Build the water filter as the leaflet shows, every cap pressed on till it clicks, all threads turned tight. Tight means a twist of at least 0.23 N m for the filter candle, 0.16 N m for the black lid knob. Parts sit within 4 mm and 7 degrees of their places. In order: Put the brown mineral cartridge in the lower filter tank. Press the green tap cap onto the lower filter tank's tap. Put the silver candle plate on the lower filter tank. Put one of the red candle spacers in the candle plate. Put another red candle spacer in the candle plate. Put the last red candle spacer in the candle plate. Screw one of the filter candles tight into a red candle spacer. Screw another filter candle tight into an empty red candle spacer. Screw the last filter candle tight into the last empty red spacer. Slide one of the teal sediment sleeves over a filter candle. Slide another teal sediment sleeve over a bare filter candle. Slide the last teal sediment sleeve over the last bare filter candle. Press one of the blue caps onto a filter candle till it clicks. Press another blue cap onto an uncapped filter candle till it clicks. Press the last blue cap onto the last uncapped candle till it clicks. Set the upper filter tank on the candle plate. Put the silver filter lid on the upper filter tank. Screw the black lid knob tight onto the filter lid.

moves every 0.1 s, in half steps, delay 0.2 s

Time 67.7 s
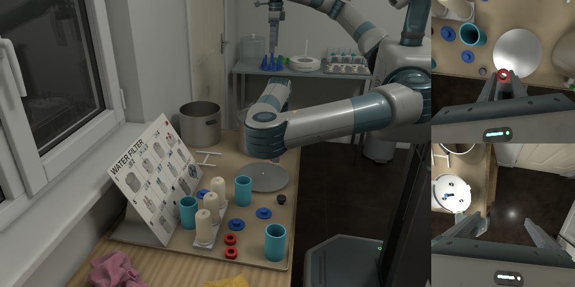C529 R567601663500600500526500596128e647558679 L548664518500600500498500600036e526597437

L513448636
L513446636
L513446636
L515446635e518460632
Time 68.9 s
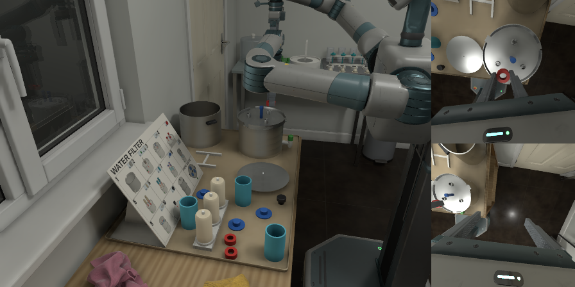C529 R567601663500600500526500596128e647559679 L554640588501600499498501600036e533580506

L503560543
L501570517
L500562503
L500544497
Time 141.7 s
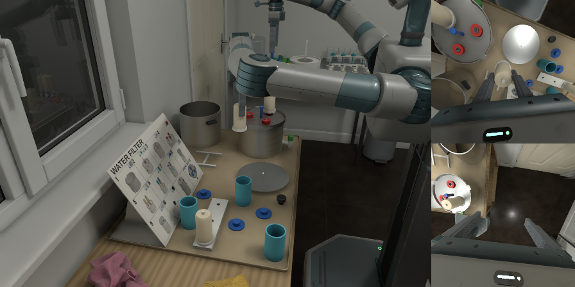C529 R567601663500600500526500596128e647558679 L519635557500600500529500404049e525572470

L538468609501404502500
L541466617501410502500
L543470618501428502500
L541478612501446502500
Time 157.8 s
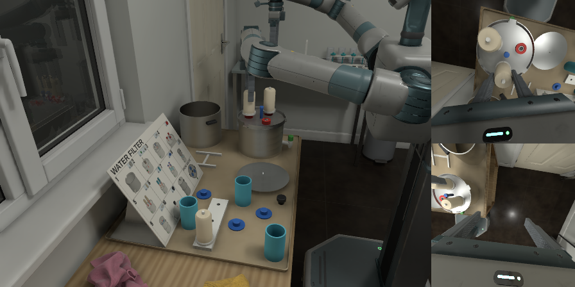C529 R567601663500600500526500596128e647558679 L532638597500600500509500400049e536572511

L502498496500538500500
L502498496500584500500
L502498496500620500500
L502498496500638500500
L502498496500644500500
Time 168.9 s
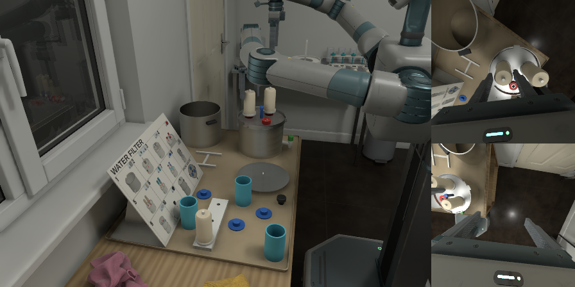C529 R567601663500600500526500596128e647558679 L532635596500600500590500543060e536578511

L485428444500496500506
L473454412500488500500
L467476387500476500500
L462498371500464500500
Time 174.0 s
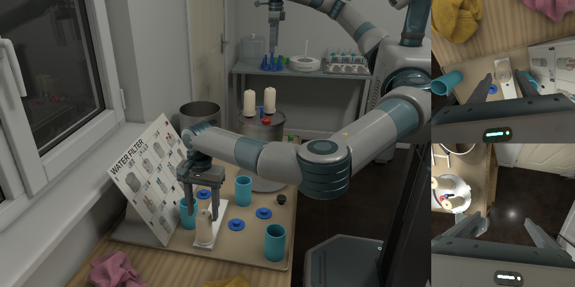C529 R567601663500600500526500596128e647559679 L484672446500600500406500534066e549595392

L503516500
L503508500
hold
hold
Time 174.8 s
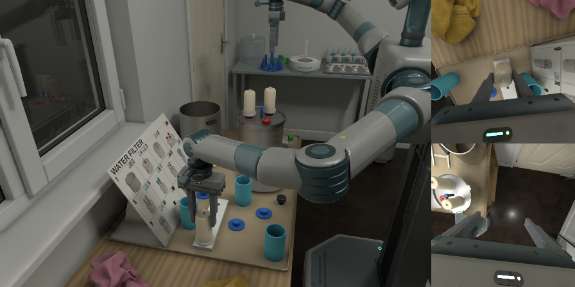C529 R567601663500600500526500596128e647559679 L484677446500600500406500534049e549598392

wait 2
L502482499500500500490
L502464499
L501436502
L505416506e499462498
L515408526500496500500e495460504
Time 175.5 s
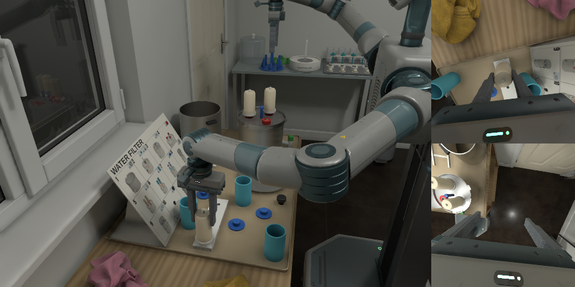C529 R567601663500600500526500596128e647559679 L484675446500600500406500534049e549597392

L529412551500490500500
L543428583500478500500
L552444604500464500500
L560456618500448500500
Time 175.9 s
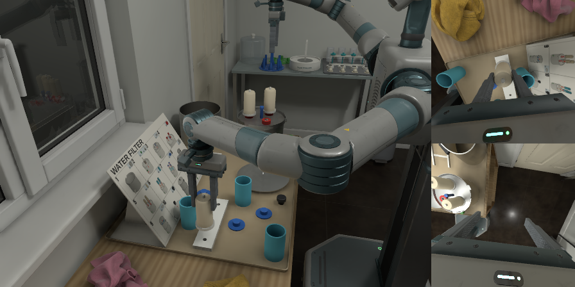C529 R567601663500600500526500596128e647559679 L486662449500600500405500532049e549591392

L564462623502432499500
L563464625502420499500
L563464625502412499500
L563464625502408499500e453480576
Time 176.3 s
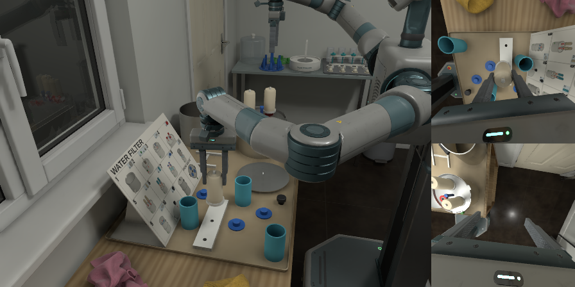C529 R567601663500600500526500596128e647559679 L494654468499600500400499507049e544589398

L565466624500406500500e454478581
L564466623500404500500e454474591
L564466623501404502500e456474597
L564464623501404502500e460474599
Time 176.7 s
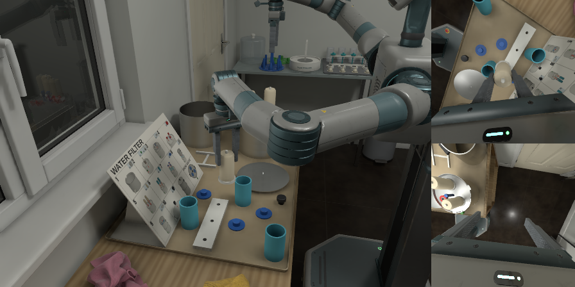C529 R567601663500600500526500596128e647558679 L505648489500600500410500457049e536586410

L565464624503406500500e463470606
L565466624502406499500
L565464624502406499500
L564466623502404499500
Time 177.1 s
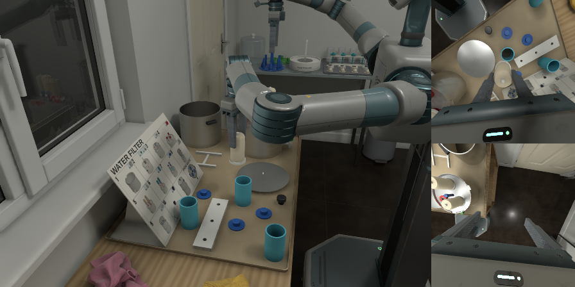C529 R567601663500600500526500596128e647559679 L515643509499600500445499416049e529581426

L564464623500404500500
L564466623501406502500
L564464623501406502500
L564466623503406500500
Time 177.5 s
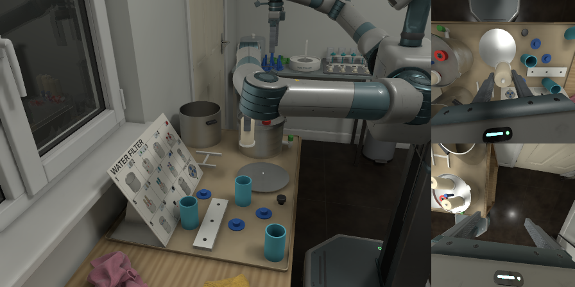C529 R567601663500600500526500596128e647559679 L525638530500600500496500400049e525575446

L564464623503408500500
L564464623502416499500
L562466621500428500500
L560472618500446500500
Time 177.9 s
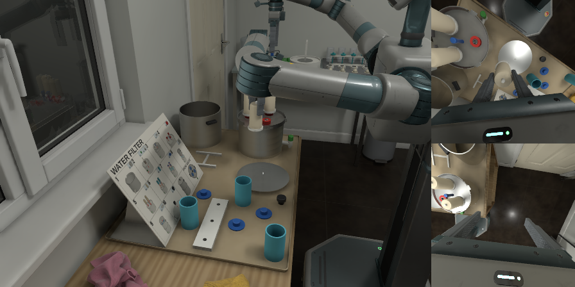C529 R567601663500600500526500596128e647559679 L535632551500600500548500412049e525569467

L555482609501462502500
L546500586503478500500
L533518560503488500500
L520526533
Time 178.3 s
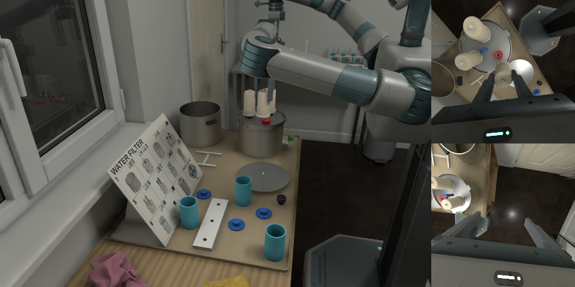C529 R567601663500600500526500596128e647559679 L545628572500600499575500434049e530563488

L511526514
hold
L502506499
hold
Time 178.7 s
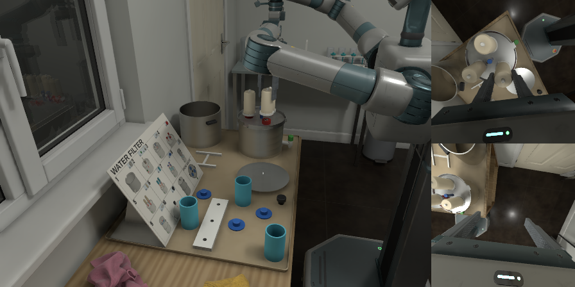C529 R567601663500600500526500596128e647558679 L549631580500600500579500438049e532565496

hold
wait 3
L502498496
L501498494
hold
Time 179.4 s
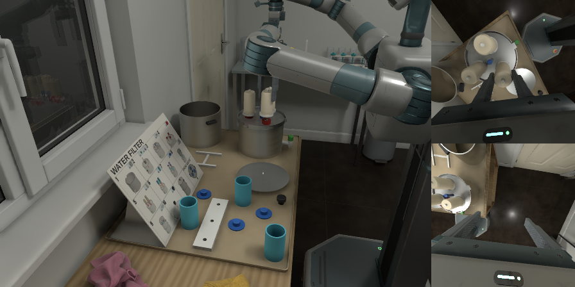C529 R567601663500600500526500596128e647559679 L549632580500600500579500438049e532565497

hold
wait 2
L504504495
L504512495
L502518493
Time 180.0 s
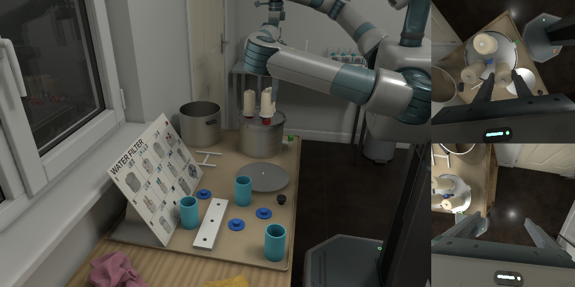C529 R567601663500600500526500596128e647559679 L549633580500600500579500438049e531565496

L502520496
L502516496
L500510497500508500500
L500504497500546500500
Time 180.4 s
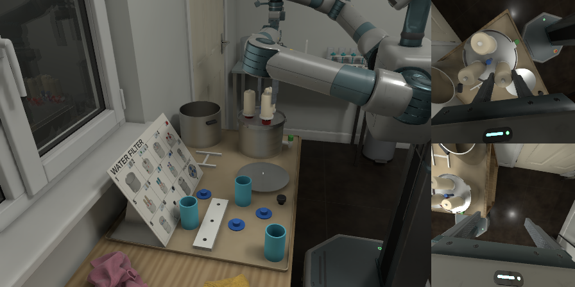C529 R567601663500600500526500596128e647559679 L549635579500600500579500438049e531567496

L500502497500588500500
L502500496502622499500
L502500496502636499500
L502500496502642499500
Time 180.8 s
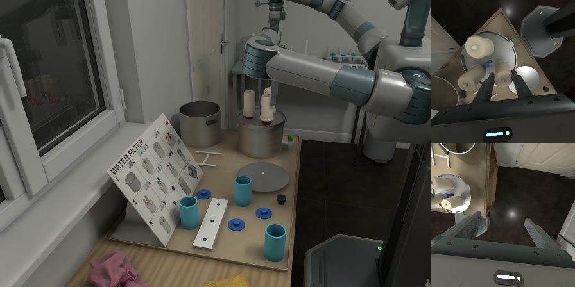C529 R567601663500600500526500596128e647559679 L549637580500600499565500424049e531568497

L502500496502644499500
L502500493500644500500
L502500493499644498500
L502500493499642498500
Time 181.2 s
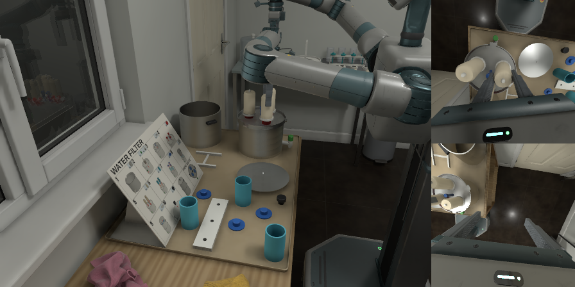C529 R567601663500600500526500596128e647558679 L549637580499600500492500400049e530572497

L502500493499642498500
L502500493499642498500
L501500492497644500500
L501500492497644500500
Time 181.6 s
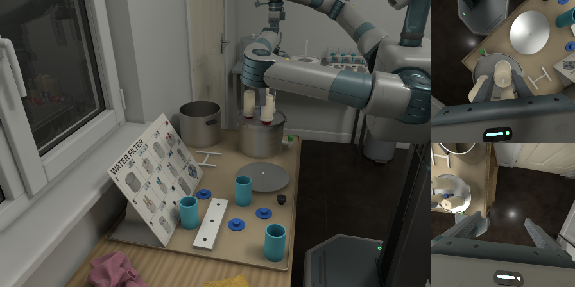C529 R567601663500600500526500596128e647558679 L549637580499600501422500437049e530575497

L501500492497644500500
L500500493498644501500
L500500493498642501500
L500500493498642501500
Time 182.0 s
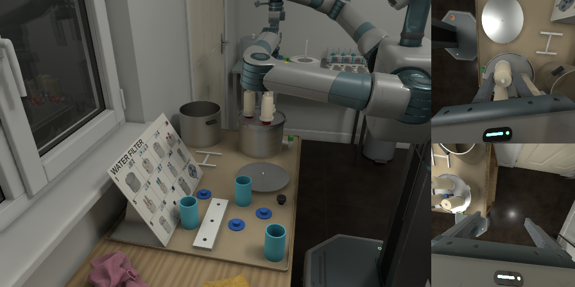C529 R567601663500600500526500596128e647558679 L549637580500600501401500514049e529578497

L500500493498642501500
L500500493498644501500
L498500494500644503500
L498500494500644503500
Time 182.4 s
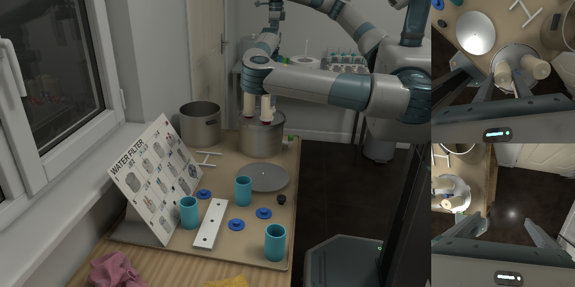C529 R567601663500600500526500596128e647558679 L549637580501600501442500581049e529580497

L498500494500642503500
L498500494500642503500
L498500494500642503500
L499500496500644503500
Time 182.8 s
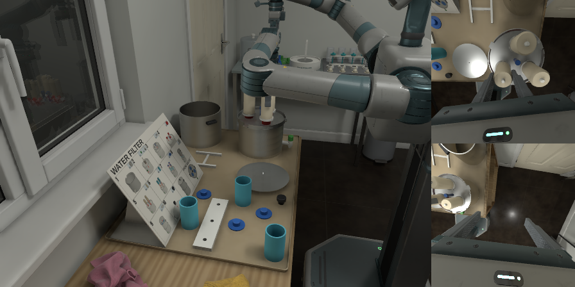C529 R567601663500600500526500596128e647558679 L549637580501600500519500598049e529582497

L499500496501644502500
L499500496501644502500
L499500496501636502500
L499500496501598502500
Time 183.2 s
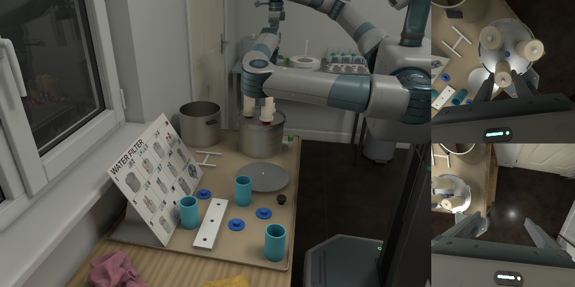C529 R567601663500600500526500596128e647558679 L549637580501600500585500553049e529583498

L500500497501554502500
hold
hold
hold
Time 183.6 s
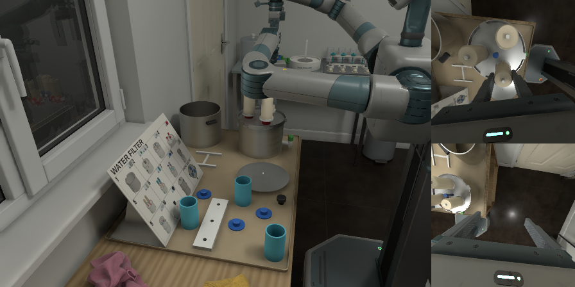C529 R567601663500600500526500596128e647558679 L549637579500600499600500495049e529584498

hold
L500498497500500500500
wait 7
L500498497500500500511
hold
L503498498
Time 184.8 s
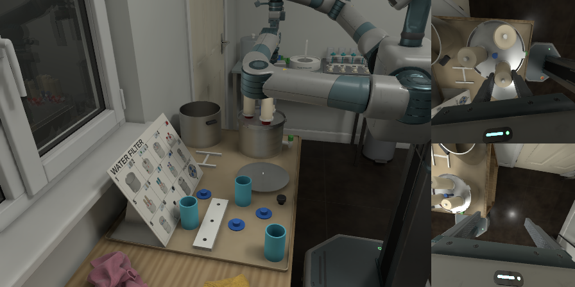C529 R567601663500600500526500596128e647559679 L549637579500600499600500493049e529584498

hold
L503498498501490502500e501488502
L502500496501450502500e501468494
L500500497503406500500
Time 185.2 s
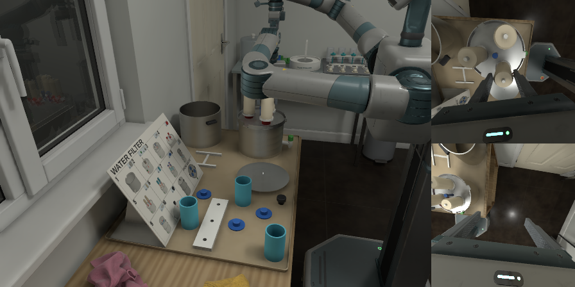C529 R567601663500600500526500596128e647559679 L549637579500600499600500493060e529584498

L502500496503372500500
L502498496503358500500
L502498496500354500500
L500498497500354500500
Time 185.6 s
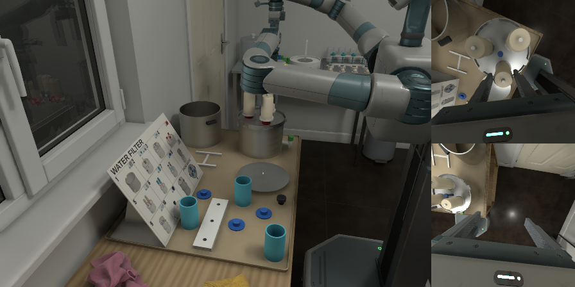C529 R567601663500600500526500596128e647559679 L549638579500600500594500534060e529579497

L502498499500354500500e503482500
L502498499500354500500
L502498499502354499500
L502498496502354499500
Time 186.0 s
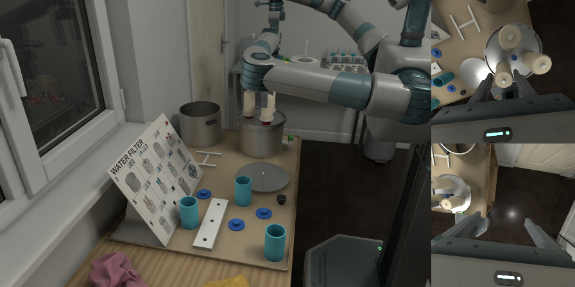C529 R567601663500600500526500596128e647559679 L549638579500600500538500592060e529577497

L502498496500354500500
L502498496500354500500
L502498499501354502500
L502498499501354502500
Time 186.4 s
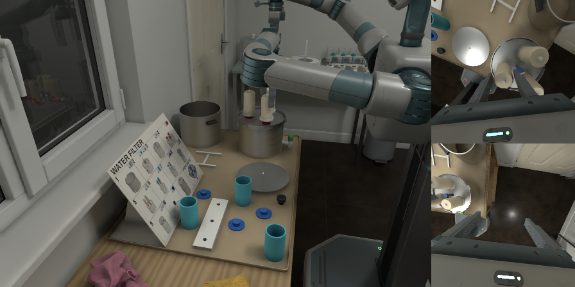C529 R567601663500600500526500596128e647559679 L549638579500600500457500590060e530574496

L502498496501354502500
L502498496502354499500e504476499
L500498497502354499500
L500498497502354499500
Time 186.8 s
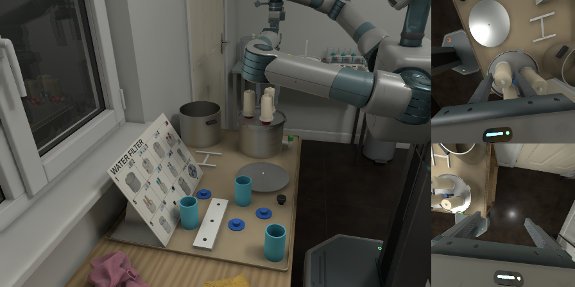C529 R567601663500600500526500596128e647559679 L549638579500600500404500528060e530571497

L500498497500354500500
L500498497501354502500
L503498498500354500500
L503498498500364500500
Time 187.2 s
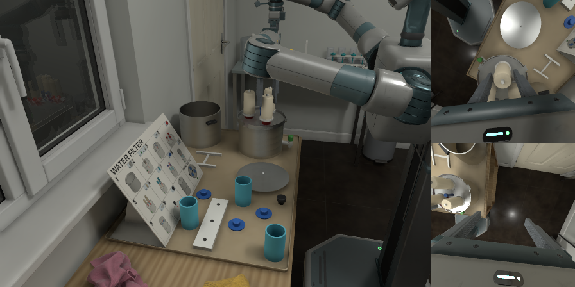C529 R567601663500600500526500596128e647559679 L549638579500600500415500448060e531566496

L503496498500404500500
hold
L500498497
L500498497500496500484
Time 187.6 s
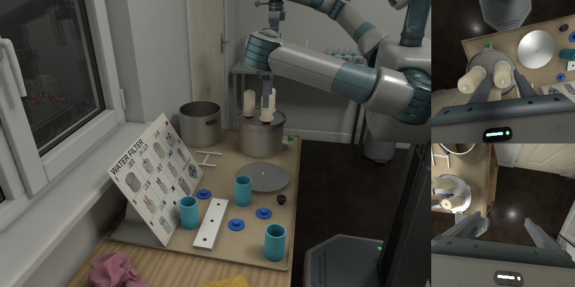C529 R567601663500600500526500596128e647559679 L549638579500600500475500403060e532562496

hold
hold
hold
L501498494500512500493
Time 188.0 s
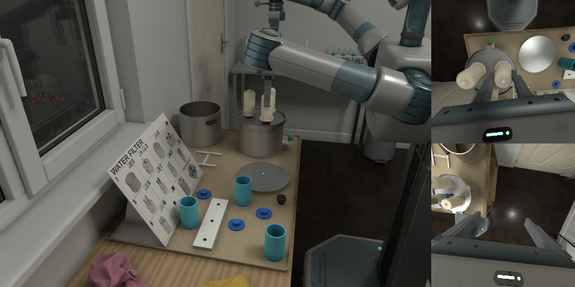C529 R567601663500600500526500596128e647559679 L549638580500600500483500402049e533562496

L501498494500552500504
L501498494500596500500
L501498494500628500500
L501498494500642500500
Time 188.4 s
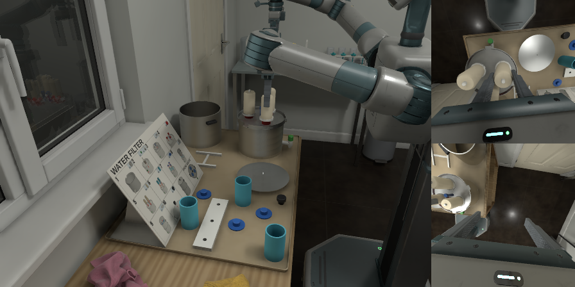C529 R567601663500600500526500596128e647558679 L549638580500600500475500403049e532562496

L501498494500646500500
L501498494500648500500
L501498494500648500500
L501498494500648500500
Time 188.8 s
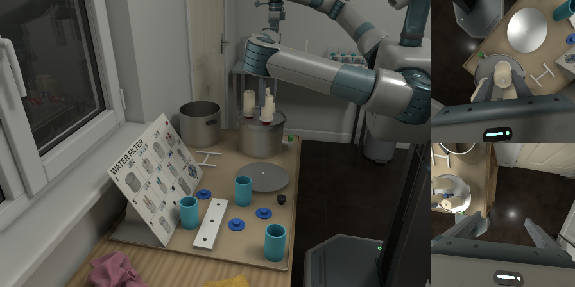C529 R567601663500600500526500596128e647558679 L549638580500600500416500446049e531567496

L501498494500648500500e497520502
L501498494500648500500
L501498494500648500500
L501498494500648500500
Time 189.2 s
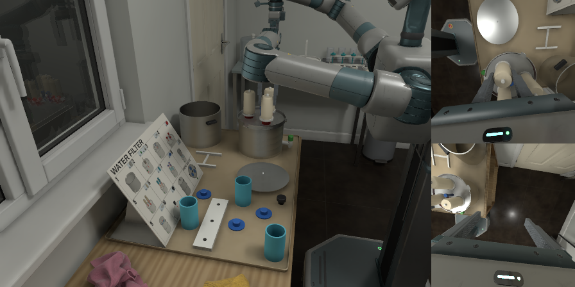C529 R567601663500600500526500596128e647558679 L549638580500600500404500527049e530571496

L501498494500648500500
L501498494500648500500
L501498494498648501500
L501498494498648501500
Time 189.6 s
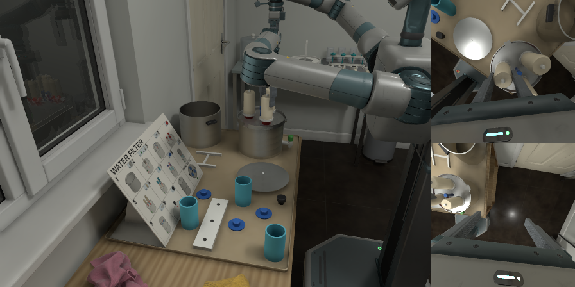C529 R567601663500600500526500596128e647558679 L549638580500600500455500590049e530574496

L501498494498648501500
L501498494498648501500
L501498494498648501500
L501498494500648500500
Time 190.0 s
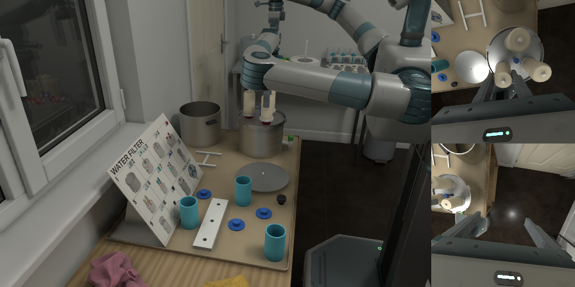C529 R567601663500600500526500596128e647558679 L549638580500600500537500593049e529577497

L501498494500648500500
L501498494500638500500
L501498494500598500500
hold
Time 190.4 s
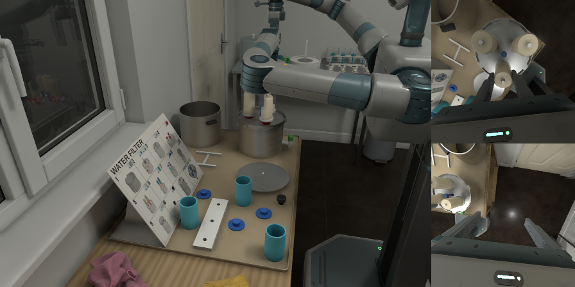C529 R567601663500600500526500596128e647558679 L549638580500600500594500535049e529580497

hold
hold
hold
L502498496500500500500
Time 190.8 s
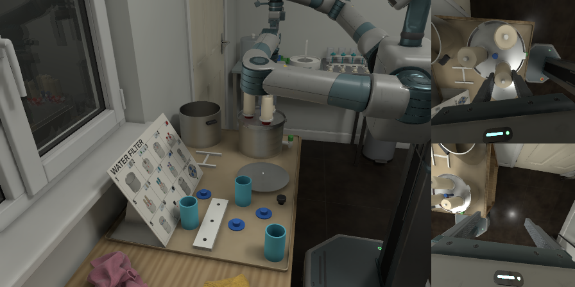C529 R567601663500600500526500596128e647558679 L549638580500600500600500494049e529581497

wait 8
L502498496500500500511
hold
hold
L502498499
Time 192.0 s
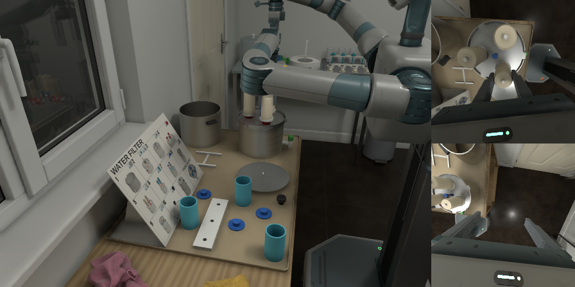C529 R567601663500600500526500596128e647558679 L549638580500600500600500493049e529581497

L502498499500488500500
L500498497501446502500
L502498496501402502500
L501498494501370502500
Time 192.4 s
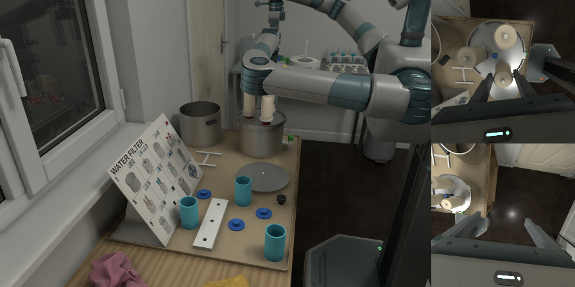C529 R567601663500600500526500596128e647558679 L549638580500600500600500495060e529581497

L502498496500358500500
L500498497500356500500
L502496499502354499500
L502498499502354499500
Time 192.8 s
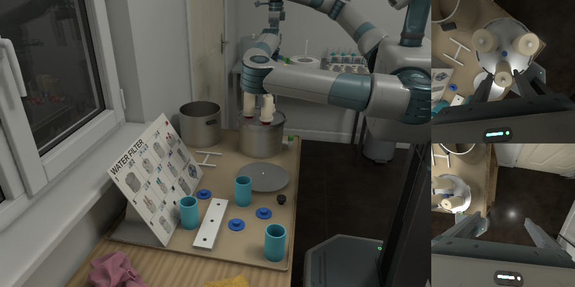C529 R567601663500600500526500596128e647559679 L549638579499600500584500555060e529579497

L502498496502354499500
L502498496500354500500
L500498497500354500500
L502498499500354500500
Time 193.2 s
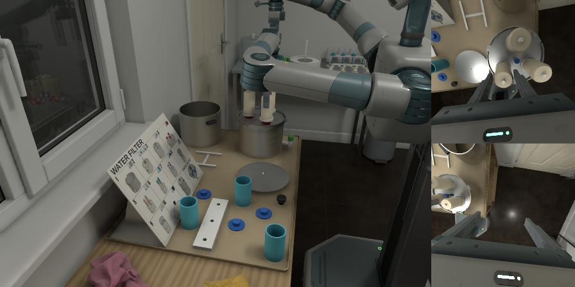C529 R567601663500600500526500596128e647559679 L549638579500600500516500599060e529578497

L502498499500354500500e504478502
L503498498501354502500
L502498496501354502500
L502496496501354502500
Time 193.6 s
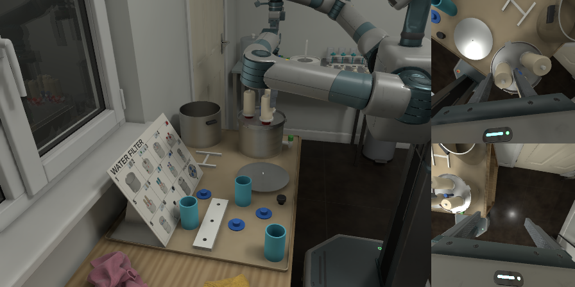C529 R567601663500600500526500596128e647559679 L549638579500600500437500578060e530575497

L502498496502354499500
L502498499502354499500
L500498497502354499500
L500498497501354502500
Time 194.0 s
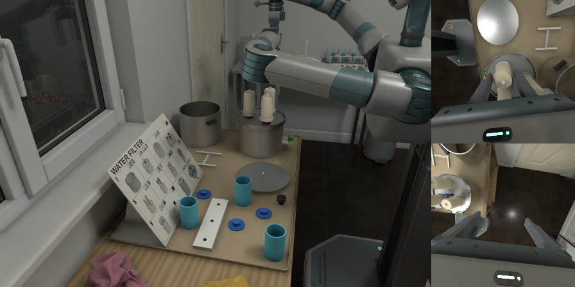C529 R567601663500600500526500596128e647558679 L549638579500600500400500505060e530571496

L502498496501354502500
L503498498500354500500
L502498499500368500500
L502498499500410500500
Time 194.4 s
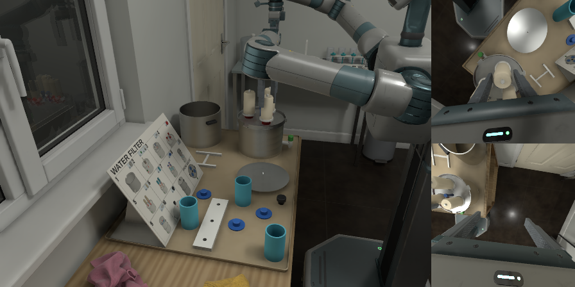C529 R567601663500600500526500596128e647558679 L549638579500600500429500430060e531567496

L500498497500454500500
hold
L502498496500496500483
hold
